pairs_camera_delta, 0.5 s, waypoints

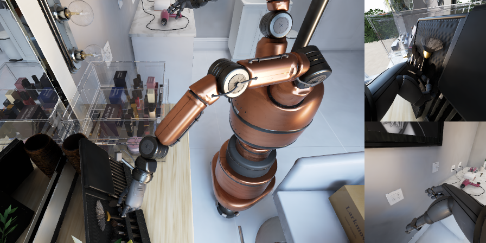R -49 -557 1092, -72 66 23, -44 -69 58, 81, tips 13 -10 103, 18 89 104, 3 90 105, -11 90 102. L -195 265 651, -64 60 48, -19 -73 65, 5, tips 15 -26 91, 15 -49 92, 5 -38 53, -8 -36 47. Camera 779, 1 -68 -74

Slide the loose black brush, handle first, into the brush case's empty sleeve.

R: position x=+0 y=+0 z=+0 | L: position x=+35 y=-22 z=-19 rotation rx=+0.0 ry=+0.0 rz=+0.1 grip=+13 thumb thumb_x=-2 thumb_y=+9 thumb_z=-1 index index_x=-2 index_y=-14 index_z=-1 middle middle_x=+0 middle_y=+1 middle_z=+7 ring ring_x=+0 ring_y=+1 ring_z=+5
